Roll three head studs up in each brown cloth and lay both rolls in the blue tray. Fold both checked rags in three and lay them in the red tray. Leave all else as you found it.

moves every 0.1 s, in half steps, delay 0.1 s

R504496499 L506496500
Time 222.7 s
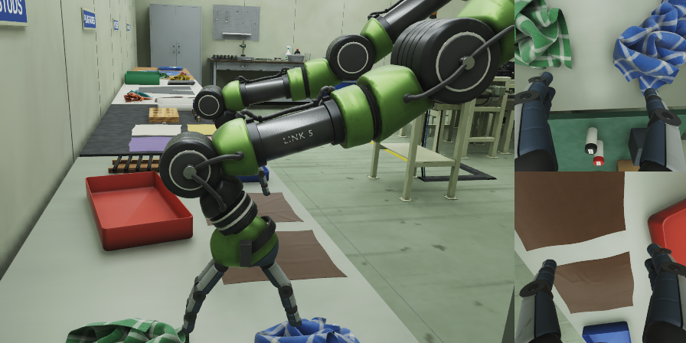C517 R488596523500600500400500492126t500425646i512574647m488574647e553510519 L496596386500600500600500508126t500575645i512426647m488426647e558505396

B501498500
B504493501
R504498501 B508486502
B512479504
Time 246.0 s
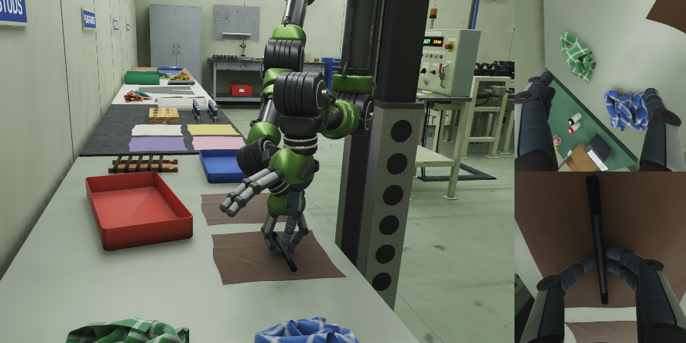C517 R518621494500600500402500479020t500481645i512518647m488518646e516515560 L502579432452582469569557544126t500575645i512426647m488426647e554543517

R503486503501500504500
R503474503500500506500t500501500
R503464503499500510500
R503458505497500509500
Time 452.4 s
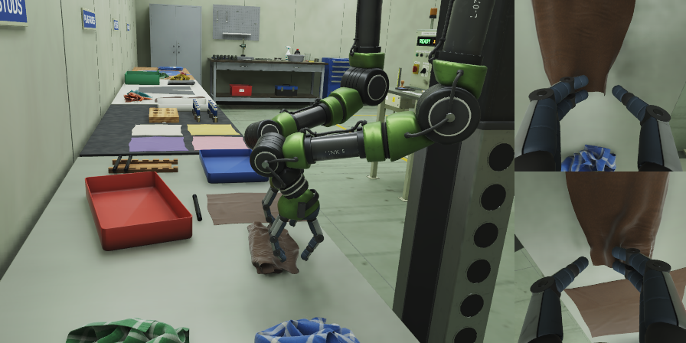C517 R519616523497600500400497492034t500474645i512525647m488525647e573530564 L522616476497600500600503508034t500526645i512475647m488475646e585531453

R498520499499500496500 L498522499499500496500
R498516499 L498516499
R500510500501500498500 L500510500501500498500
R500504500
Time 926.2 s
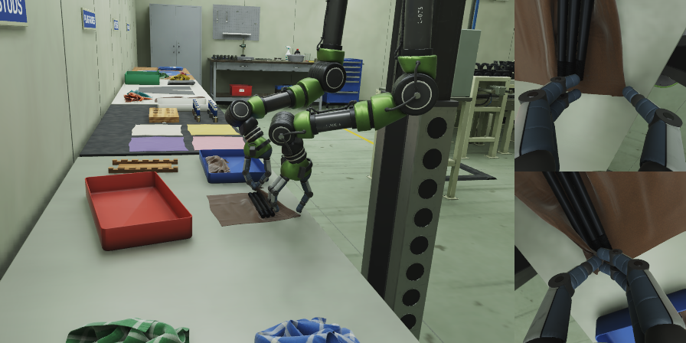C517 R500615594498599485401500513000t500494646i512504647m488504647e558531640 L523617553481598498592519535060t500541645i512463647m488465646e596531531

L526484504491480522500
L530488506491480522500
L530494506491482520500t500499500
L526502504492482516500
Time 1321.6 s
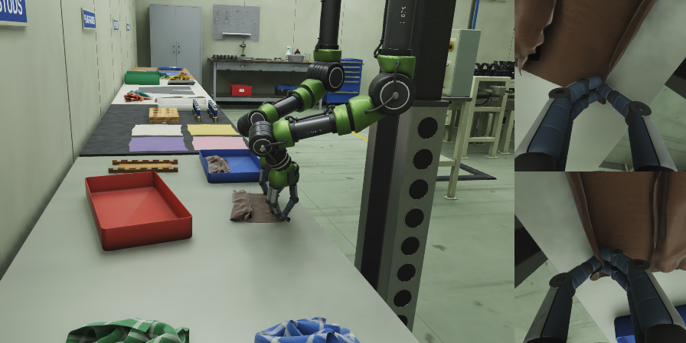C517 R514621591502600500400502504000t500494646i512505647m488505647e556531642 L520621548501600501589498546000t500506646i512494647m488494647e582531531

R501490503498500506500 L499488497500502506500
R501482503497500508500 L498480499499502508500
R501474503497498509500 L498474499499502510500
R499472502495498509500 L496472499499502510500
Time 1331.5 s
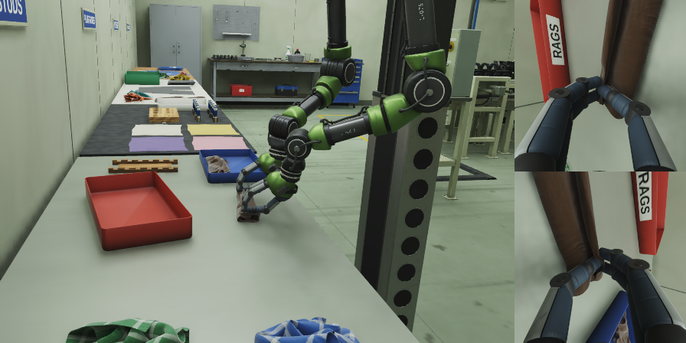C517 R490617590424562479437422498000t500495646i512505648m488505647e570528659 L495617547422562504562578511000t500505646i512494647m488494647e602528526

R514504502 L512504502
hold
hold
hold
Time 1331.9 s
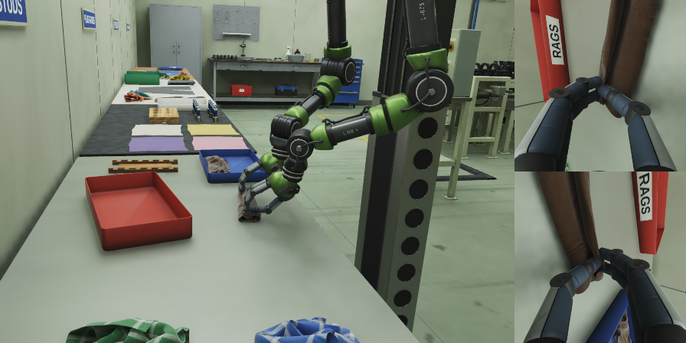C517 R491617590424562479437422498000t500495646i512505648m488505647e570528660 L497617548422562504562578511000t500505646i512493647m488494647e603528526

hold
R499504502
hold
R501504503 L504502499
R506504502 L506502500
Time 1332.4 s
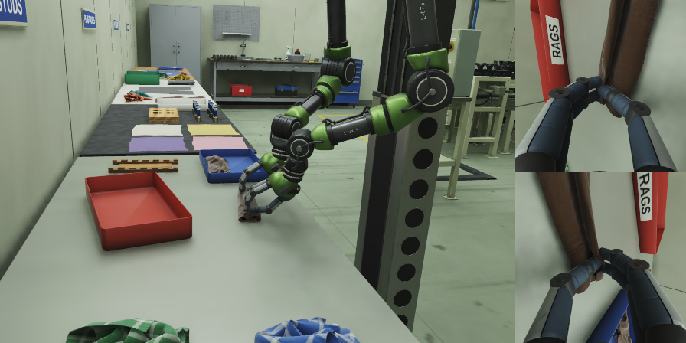C517 R491617590424562479437422498000t500495646i512505648m488505647e570528660 L497617548422562504562578511000t500505646i512493647m488494647e603528526

R509504503 L511504499
R513504504 L512504502
R514504502 L515502501
R516504503 L515502501
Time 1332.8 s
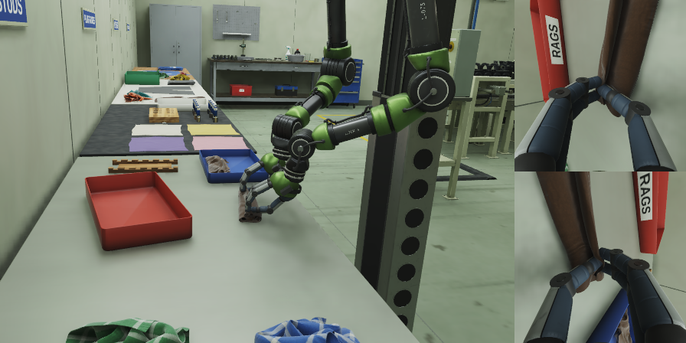C517 R492617590424562479437422498000t500495646i512505648m488505647e570527661 L498617548422562504562578511000t500505646i512493647m488494647e604527525

R514504502 L515502501
R514504502 L514504502
R512504502 L512504502
hold
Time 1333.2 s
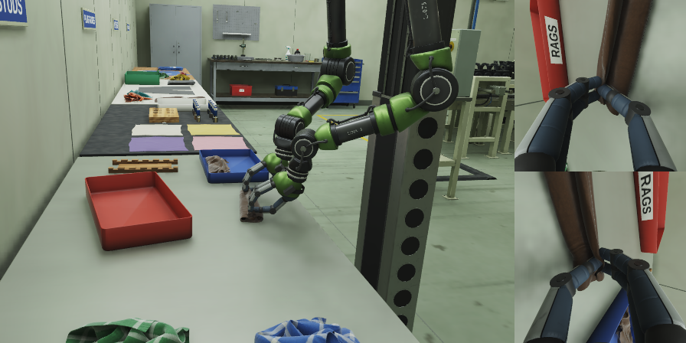C517 R495617590424562479437422498000t500495646i512505648m488505647e570527662 L500617548422562504562578511000t500505646i512493647m488494647e606527524

hold
hold
hold
R500500500 L500500500
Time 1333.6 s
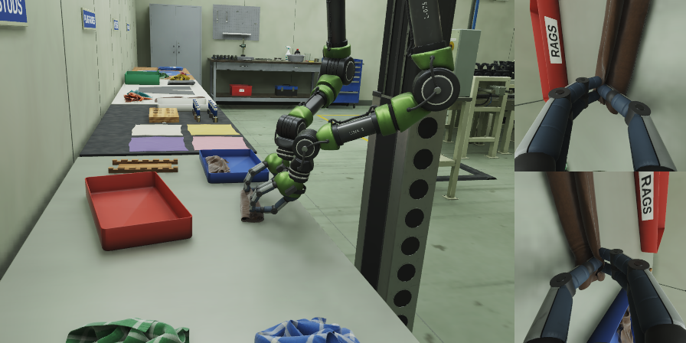C517 R495617590424562479437422498000t500495646i512505648m488505647e570527663 L501617548421562504562578511000t500505646i512493647m488494647e606527524

hold
hold
hold
R500500500 L500500500
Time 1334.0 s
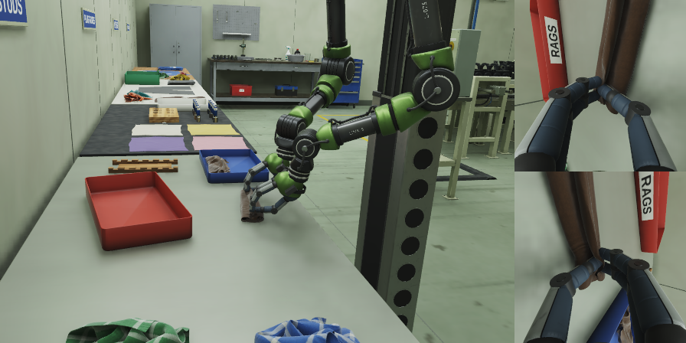C517 R495617590424562479437422498000t500495646i512505648m488505647e570527663 L501617548422562504562578511000t500505646i512493647m488494647e606527524

hold
hold
hold
hold
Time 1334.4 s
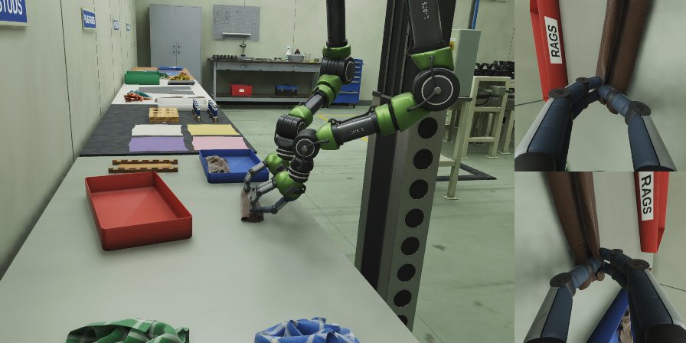C517 R495617590424562479437422498000t500495646i512505648m488505647e570527663 L501617548422562504562578511000t500505646i512493647m488494647e606527524

hold
hold
hold
hold
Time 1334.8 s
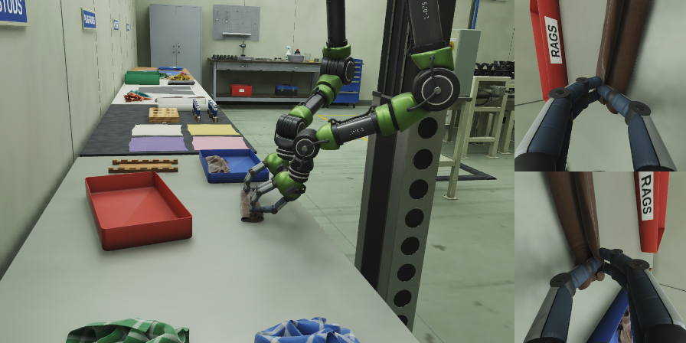C517 R495617590424562479437422498000t500495646i512505648m488505647e570527663 L501617548422562504562578511000t500505646i512493647m488494647e606527524

R502502501t500517490i500487493m500488494 Lt500484490i500513493m500513493
R501504503t500500496i500502497m500502497 L502504501t500500496i500500497m500499497
Rt500488499i500511499m500511499 Lt500513499i500489499m500489499
Rt500485500i500512499m500514500 Lt500516500i500487500m500487500
Rt500482502i500514501m500513502 Lt500518502i500488501m500488501
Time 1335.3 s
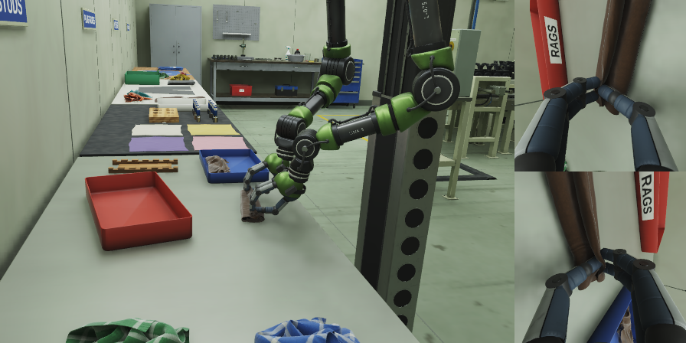C517 R495617590424562479437422498004t500492643i512512646m488513646e570527663 L500617548421562504562578512005t500508642i512486646m488486646e606527524

Rt500481503i500507501m500506501 L503504499t500519504i500494501m500494501
Rt500481504 Lt500519504i500499500m500499500
Rt500481504 Lt500520505
Rt500480505 Lt500520505
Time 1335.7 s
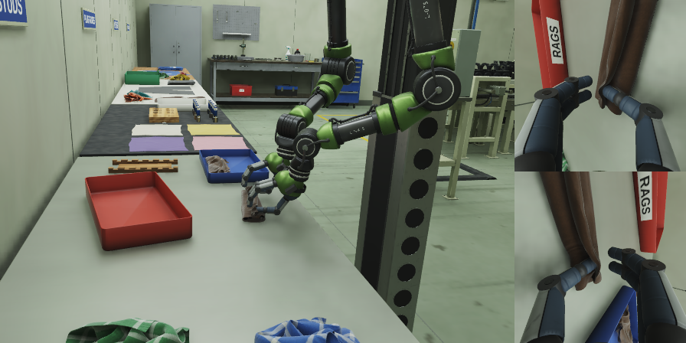C517 R495616590424562479437422498015t500487642i512520647m488519647e570527663 L500616548421561504561578511015t500513642i512481646m488481646e606526524

R497510503t500479505 L499510497t500521505
R495510503t500478505 L497510497t500522506
R493508502t500477506 L495508496t500524506
R491510501t500476506 L495510496t500524506
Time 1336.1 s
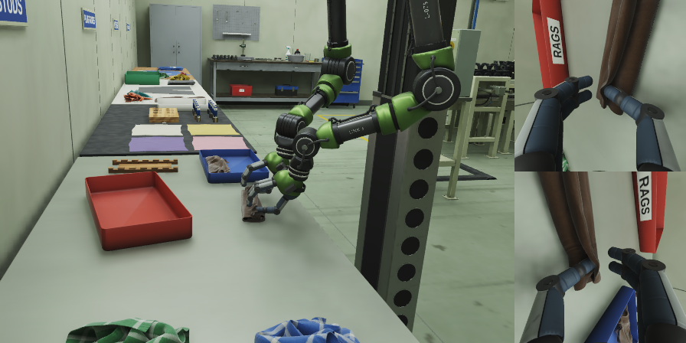C517 R495616590424562479437422498017t500485642i512520647m488519647e570527663 L500616548421561504561578511017t500515643i512481646m488481646e606527524

R489510501t500476505 L492510497t500525505
R487512502t500476505 L491512497t500525505
R487512502t500475505 L489512496t500525505
R485510501 L487512496
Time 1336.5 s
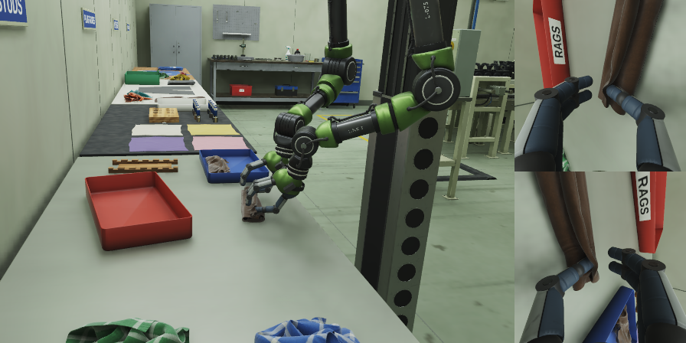C517 R494615590424562479437422498020t500483644i512520647m488519647e570527662 L499615548421562504562578511020t500518645i512481646m488481646e606527525

R483510501t500475505 L485512495t500524504
R481510500t500475504 L487512496
R479510499 L484510497t500523503
R477512499 L482510496
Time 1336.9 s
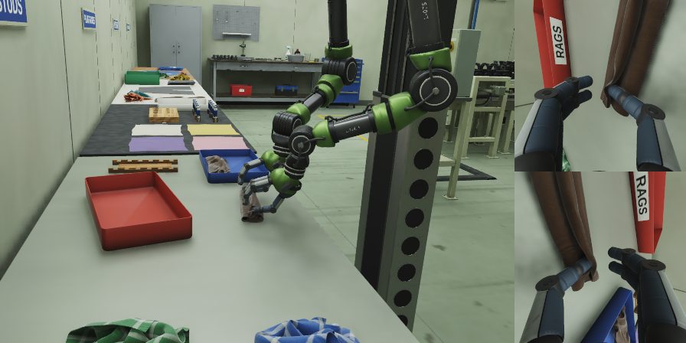C517 R492614590424562479437422498022t500480645i512520647m488519647e571527661 L497614548422562504562578511024t500522646i512481646m488481646e604527526

R475512500 L480512496
R477514501 L480514496
R475514500 L478514495t500518502
R475516500 L476514496
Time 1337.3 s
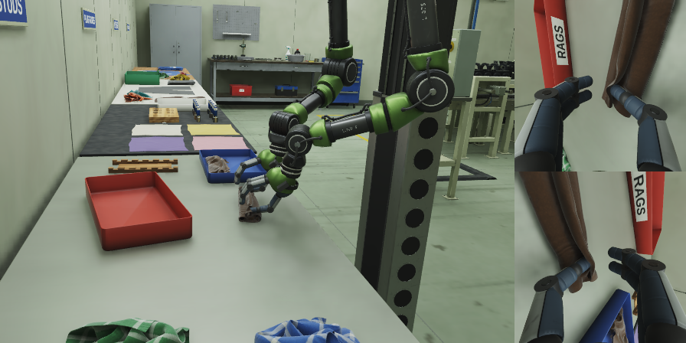C517 R489614589424562479437422498024t500478646i512520647m488519647e570528659 L495614547422562504562578512026t500524646i512481646m488481646e603528526

R475516500t500479503 L476514496t500516502
R477516501t500480503 L476514496t500515502
R479516499t500481503 L480514496t500514503
R483516501 L484514497
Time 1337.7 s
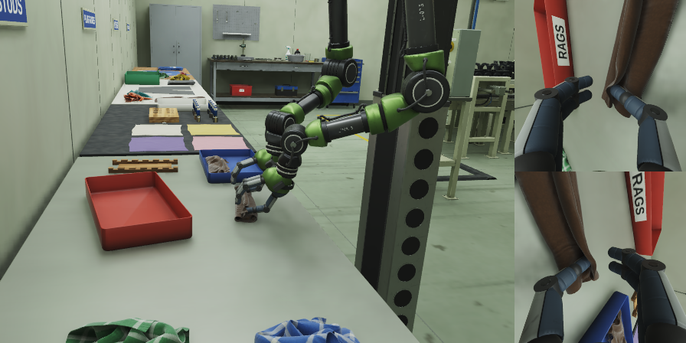C517 R486614589425562479437423498025t500477646i512520647m488519647e570528657 L492614547422562504562578511026t500524646i512481646m488481646e600529528

L491514497t500513503
Rt500482503
Lt500513502
Lt500512502
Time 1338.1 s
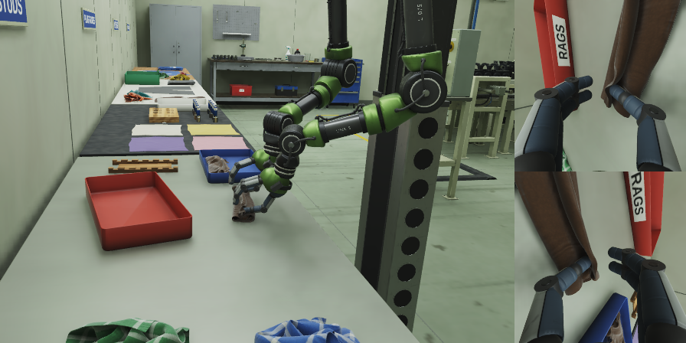C517 R485614589424562479437422498024t500478646i512520647m488519647e569528656 L491614547422562504562578511024t500523646i512481646m488481646e599529528

Rt500482503
Lt500512502
Rt500483504 Lt500511502
hold
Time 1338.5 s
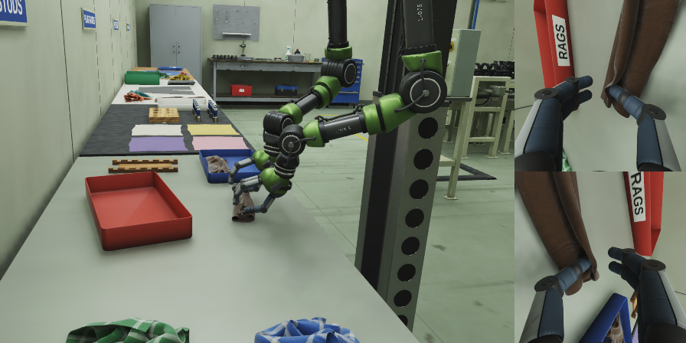C517 R485614589424562479437422498024t500479646i512520647m488519647e569528656 L491614547422562504562578512024t500522646i512481646m488481646e599529528

Rt500483503
Lt500511502
Lt500510502
hold
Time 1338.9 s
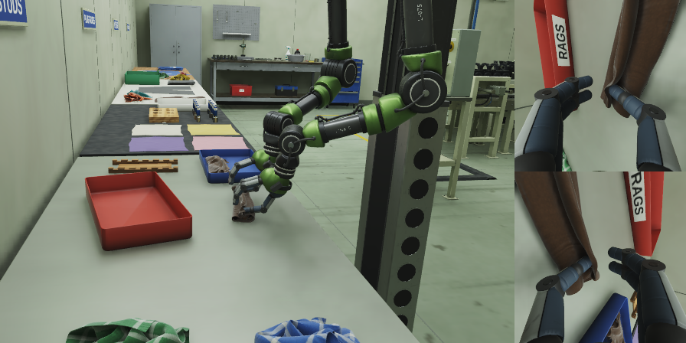C517 R485614589424562479437422498023t500480646i512520647m488519647e569528656 L491615547422562504562578512024t500522646i512481646m488481646e599529528

R499510502 L499508497
R499508504 L499506497t500510502
Rt500483502 Lt500509502
R499506504 L497504497
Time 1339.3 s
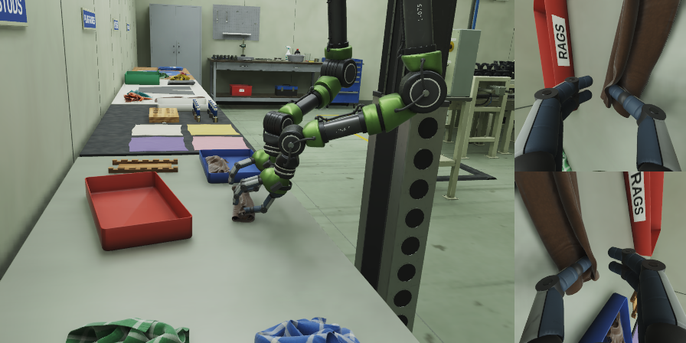C517 R485614589424562479437422498024t500479646i512520647m488519647e569528656 L491614547422562504562578512024t500522646i512481646m488481646e599529528

hold
Rt500485502 L501506498t500508502
R505508504t500487502 L504506499t500507502
R509508503 L509506499
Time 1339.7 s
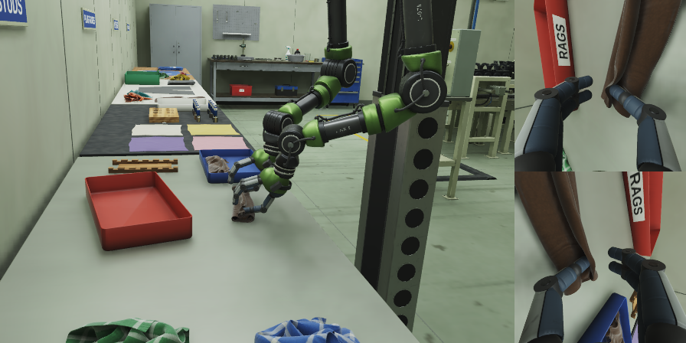C517 R485614589424562479437422498025t500477646i512520647m488519647e570528656 L490614547422562504562578512025t500523646i512481646m488481646e599529528

R513506504t500488502 L513504500t500506501
R517506506t500489502 L515504501t500505501
R519506506t500490502 L519504500
R520506504 L519504500t500504501
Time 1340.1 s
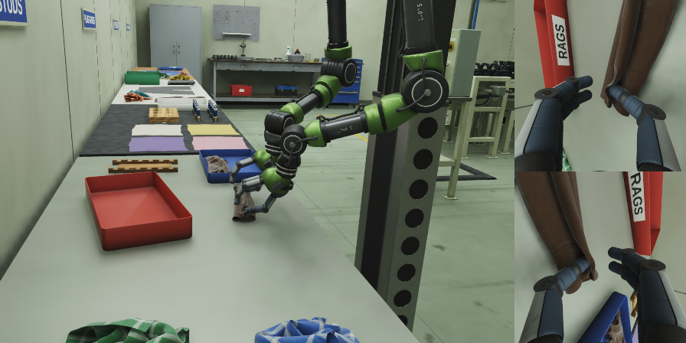C517 R486614589424562479437422498026t500476646i512520647m488519647e570528657 L492614547422562504562578512024t500522646i512481646m488481646e600528527

R518506504t500491502 L518504502
R518506504t500492501 L518504502
R518506504t500493501 L518504502t500504500
R520504504t500494501 L519504500
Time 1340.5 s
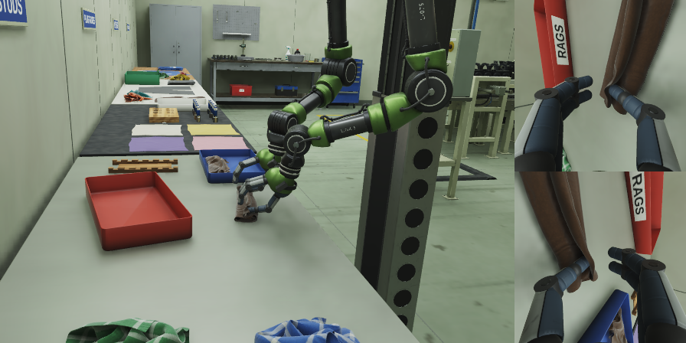C517 R489614590424562479437422498025t500477646i512520647m488519647e571527659 L495614547421562504562578511023t500521646i512481646m488481646e603528526

R520504504 L519504500t500504500
R518504504t500494501 L518504502t500504501
R518504504t500495501 L518504502
R516504503 L516504501
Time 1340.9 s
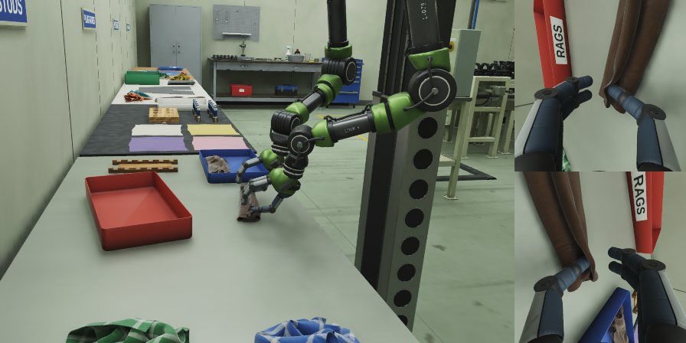C517 R491614590424562479437422498025t500477646i512520647m488519647e571527661 L497614547421562504562578511022t500520645i512481646m488481646e605527525

R511504504t500496501 L513504500
hold
Rt500496501
Rt500497501
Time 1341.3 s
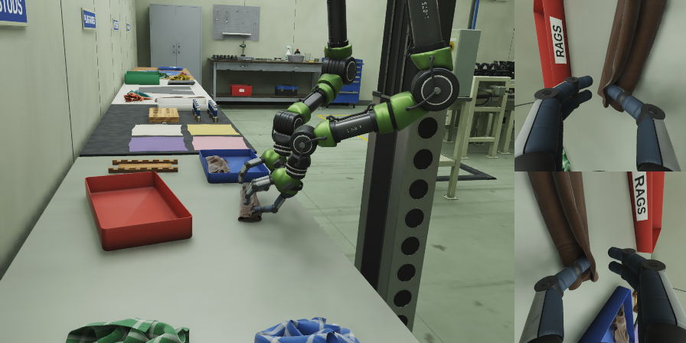C517 R493614590424562479437422498024t500478646i512520647m488519647e571527662 L498614547421562504562578511021t500519645i512481646m488481646e606527525

hold
hold
Rt500497501
L502504501t500506502
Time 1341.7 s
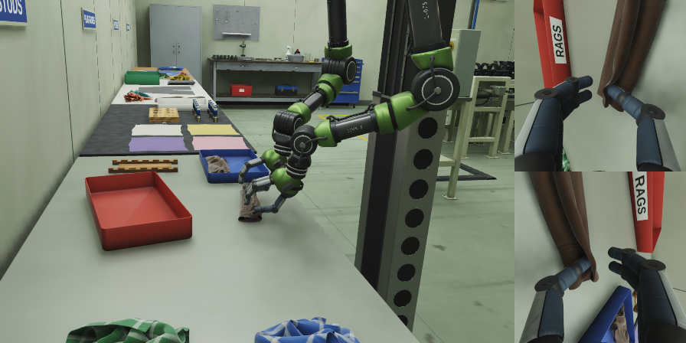C517 R493614590424562479437422498024t500478646i512520647m488519647e571527662 L499614547421562504562578511021t500519645i512481646m488481646e606527525

Rt500498501
Rt500498500
R502502501501500498500
R500502500501500496500 L502502501499498496500
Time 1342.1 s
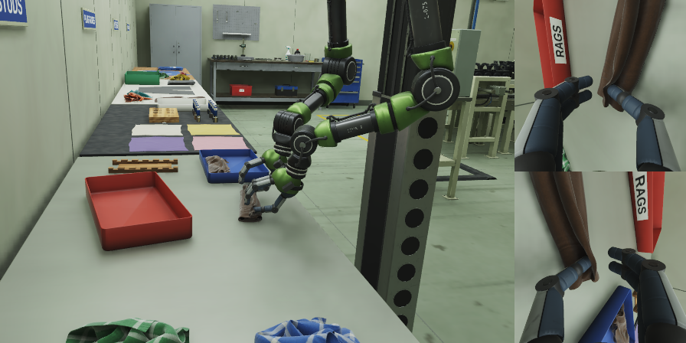C517 R493614590424562479437422498023t500479646i512520647m488519647e571527662 L499614547421562504562578511021t500519645i512481646m488481646e606527525

R498500499501500492500 L500500500501498492500t500507501
R496498499502500488500 L498498499502496488500
R496496499502500486500 L498496499503496484500
R496496499501500484500t500498501 L498496499504496482500
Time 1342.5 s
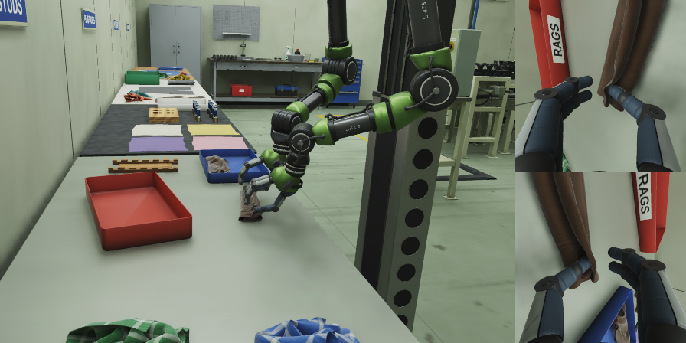C517 R493614590428566480433426497024t500479646i512520647m488519647e571527661 L499614547425566503566574513024t500522646i512481646m488481646e605527526

R494496498502500482500 L498494499504496482500
R494494498502500482500t500500501 L496492501504496482500
R497494497501500484500t500501500 L497492501503498484500t500502501
R498496499501500485500t500502499 L497494501502498486500t500500501
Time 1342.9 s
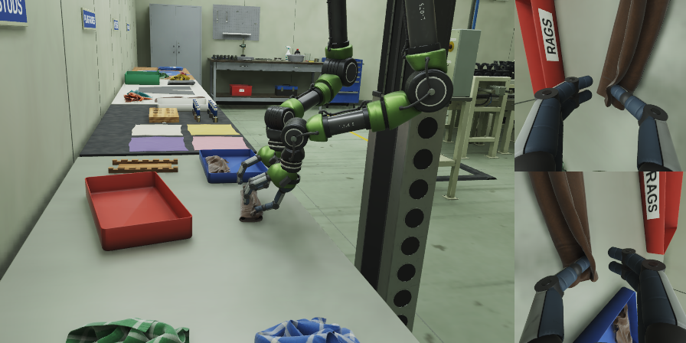C517 R492613590433572480427432497025t500477647i512520647m488519647e571528658 L498613547430572503571568515027t500525646i512481646m488481646e603528527

Rt500502499 L498496499501498490500t500497499
R498498499 Lt500495499
L500498500
hold
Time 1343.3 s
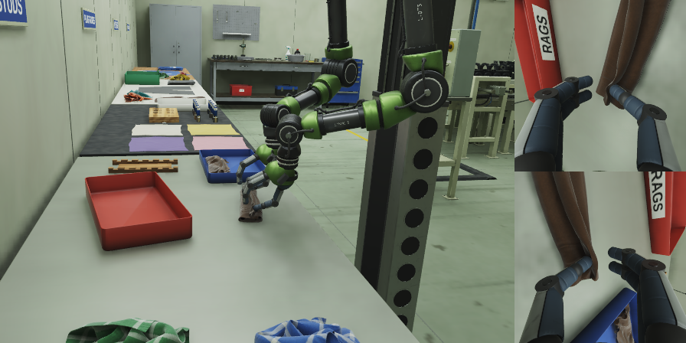C517 R492613590437575480424436496023t500479646i512520647m488519647e571528657 L498613547434575503575564517024t500522646i512481646m488481646e600528527

hold
hold
hold
hold
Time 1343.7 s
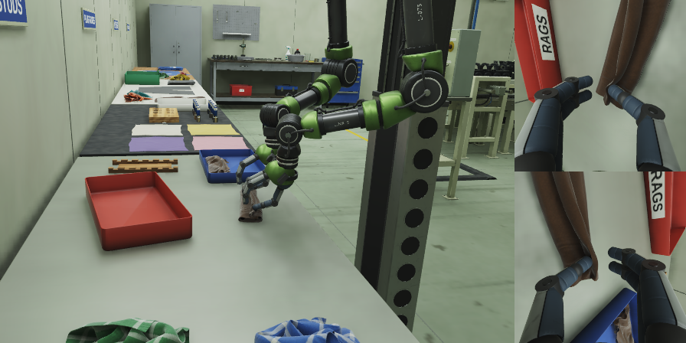C517 R492613590437575480424436496023t500479646i512520647m488519647e571528656 L498613547435576503575564517022t500520646i512481646m488481646e600528528

R500502500
hold
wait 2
R498500499 L498500499
R496498499 L494500500
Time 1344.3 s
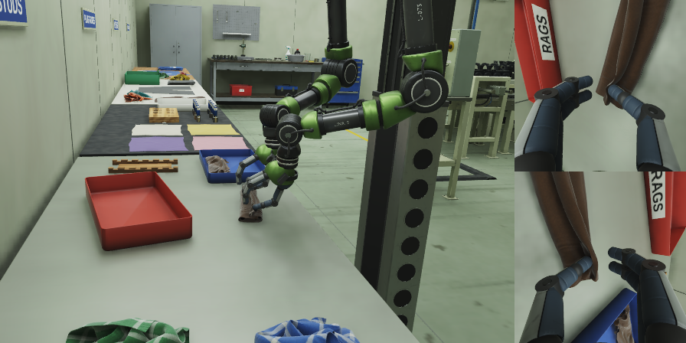C517 R492613590437575480424436497023t500479646i512520647m488519647e570528656 L498613547435576503575564517022t500520646i512481646m488481646e600528527

R490498499 L489500501
R488500498 L485500501
R484500499 L483500501
R484500497 L479500499
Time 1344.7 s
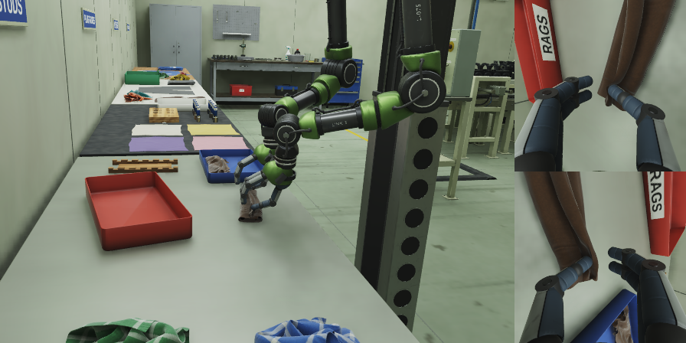C517 R490613590437575480424436497023t500479646i512520647m488519647e570529655 L496613547435576503575564517022t500520646i512481646m488481646e598529528

R482500496 L479498499
R482498496 L479498499
R482498496 L481500500
R482500498 L481500500
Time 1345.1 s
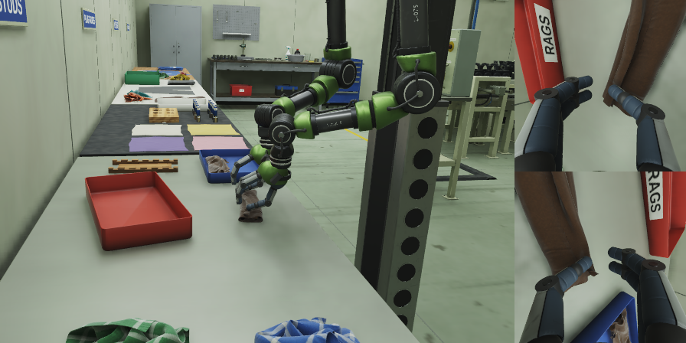C517 R487613589437575480424436497023t500479646i512520647m488519647e568529653 L492613547435576503575564517022t500520646i512481646m488481646e595529529

R484502499 L481500500
R484504499 L481500500
R482504496 L481502500
R482504496 L479502499
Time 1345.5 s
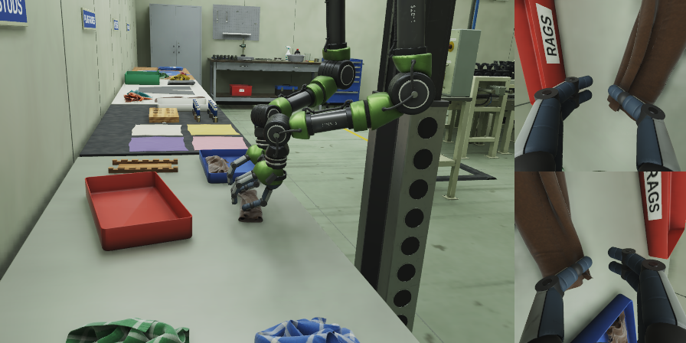C517 R484614589437575480423436496023t500479646i512520647m488519647e567529651 L490613547435576503575564517022t500520646i512481646m488481646e593530529

R482504496 L480502498
R484506497 L480502498
R484506497 L482504498500502500500
R486504498 L483504501
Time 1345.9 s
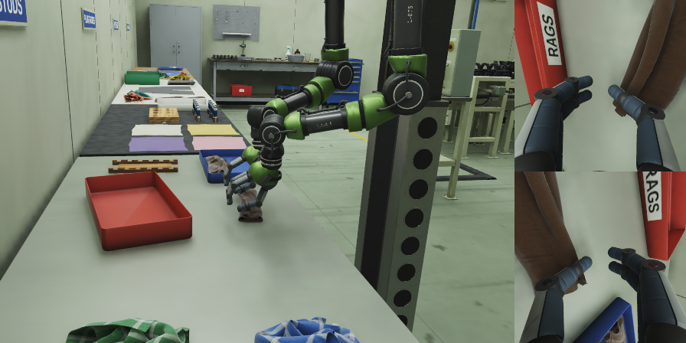C517 R481615588437576480423436496023t500479646i512520647m488519647e566530649 L486614547435576503575564517022t500520646i512481646m488481646e590530530

R486504498 L484504499
R487504500 L484504499
R488506498 L484504499
R488506498 L485504499
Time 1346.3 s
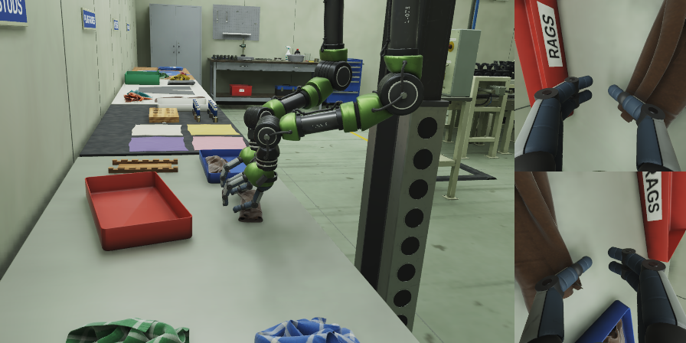C517 R479616588437576480423436497023t500479646i512520647m488519647e564530648 L483614547435576504575564516022t500520646i512481646m488481646e587531531

R488504498 L488504498
R492504499 L492504497
L496502499
L498500499
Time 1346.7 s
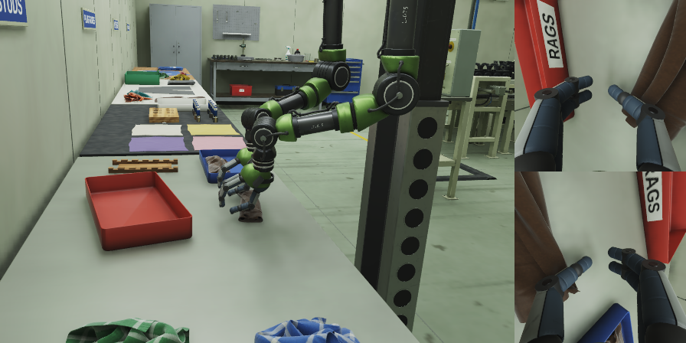C517 R477616587437576480423436496023t500479646i512520647m488519647e562531646 L481615546435576504575564516022t500520646i512481646m488481646e585531531

hold
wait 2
R500496500 L503492499
R500492500 L504484495
R501488498498500499500 L506474489
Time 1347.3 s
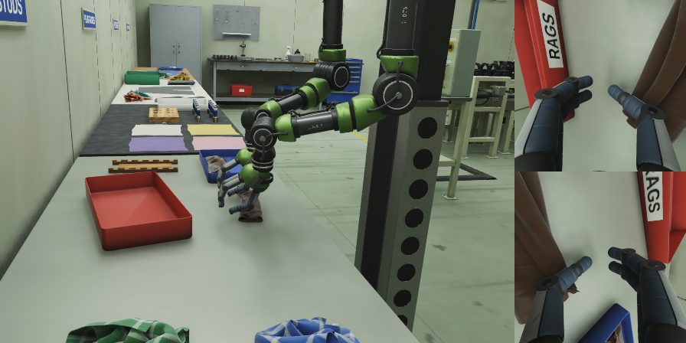C517 R477617587437576480423436496023t500479646i512520647m488519647e562531646 L481615546435576504575564516022t500520646i512481646m488481646e584531531

R503484499 L508468484
R503482499 L508472477
R502482501 L505480472
R500482500499500502500 L502488467500504500500
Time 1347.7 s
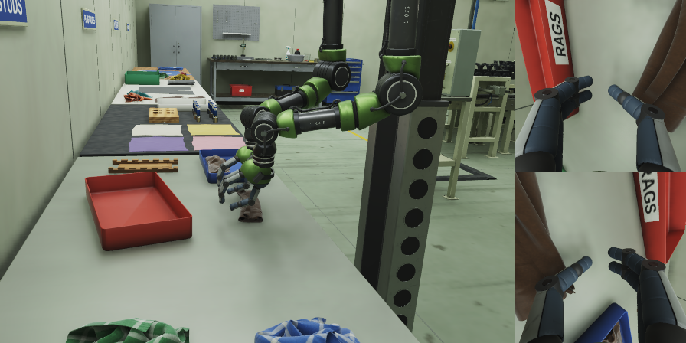C517 R477615587438576480423436497023t500479646i512520647m488519647e563531646 L482611544435576504575564516022t500520646i512481646m488481646e587531531

R500482500 L497494463501510503500
R502484501 L496496461503518505500
R502484501 L495496456504526506500
R502486501 L498494455504532508500
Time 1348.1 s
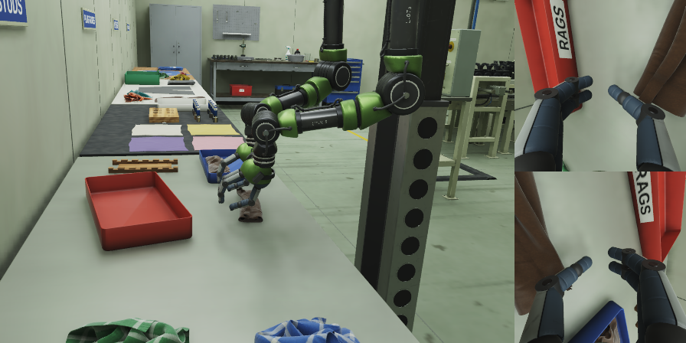C517 R477612587437575480424435497023t500479646i512520647m488519647e563530647 L481610539434575507575564513022t500520646i512481646m488481646e587531532

R502488501 L501492454505536510500
R502490501501500498500 L505492453504540512500
R503492503 L507490454504544514500
R503494503503500499500 L511490455503546516500
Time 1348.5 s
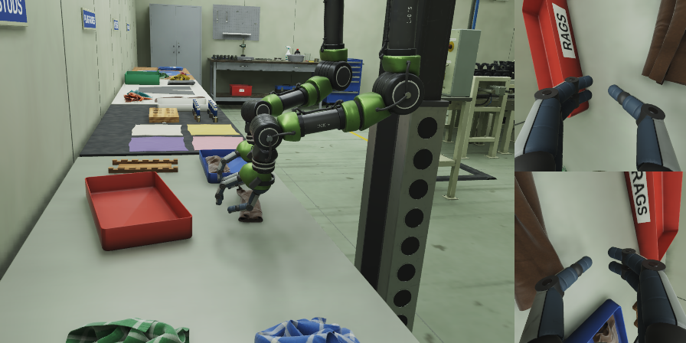C517 R477610587437575480424436497023t500479646i512520647m488519647e564530647 L481609532433572521573568502022t500520646i512481646m488481646e586531533

R506494502503500499500 L516490459503548516500
R506496502503500497500 L519490462503548518500
R508496501 L521490467501548517500
L521490473501546517500
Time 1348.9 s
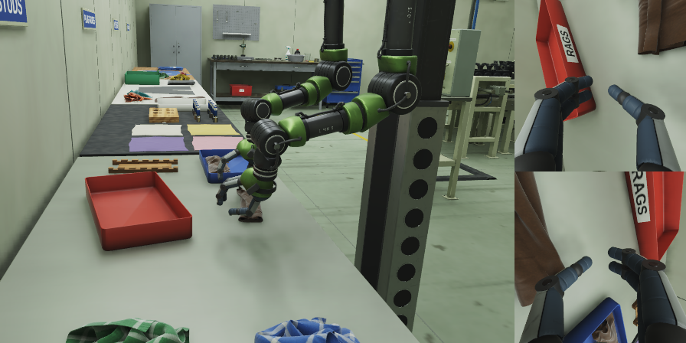C517 R477609588438576481423437496023t500479646i512520647m488519647e564530647 L483607526435565540566574485022t500520646i512481646m488481646e584531534

R509496499503500499500 L522494478499544516500
R509496499503500497500 L519498481499542515500
R509496497 L518502485500542513500
R509496497503500497500 L516508484501540511500
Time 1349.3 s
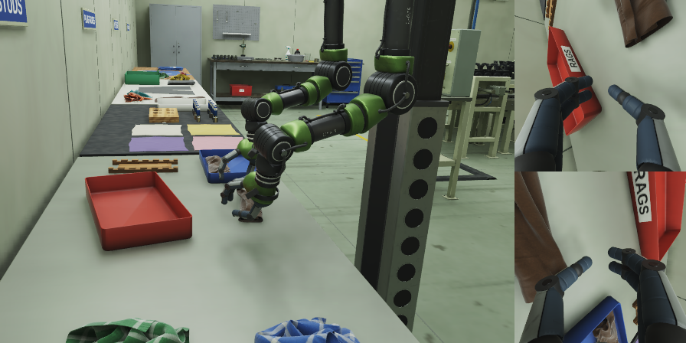C517 R478609587440578482422438495023t500479646i512520647m488519647e564530647 L486606522442559556552580470022t500520646i512481646m488481646e581531534

R510496495 L513512481503540511500
R510496495503500499500 L512516477503540509500
R508496494503500499500 L511518474506538508500
R509496492503500499500 L511520472506538506500
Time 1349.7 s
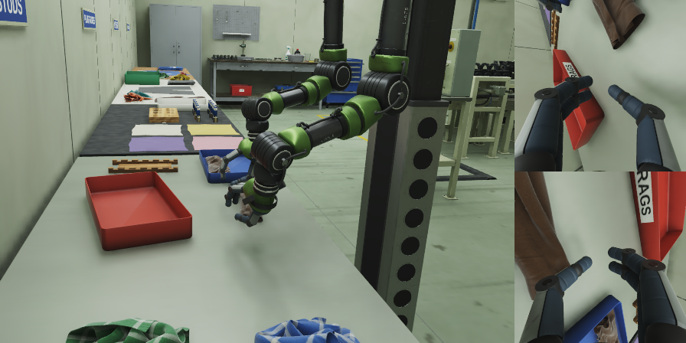C517 R480609587440578483421439495023t500479646i512520647m488519647e563530648 L488608519453555569540583461022t500520646i512481646m488481646e575531530

R509496492503500497500 L509522472506538506500
R511494491 L506522468508538507500
R511494491505500497500 L506520468509536505500
R511494491 L506516468511536504500
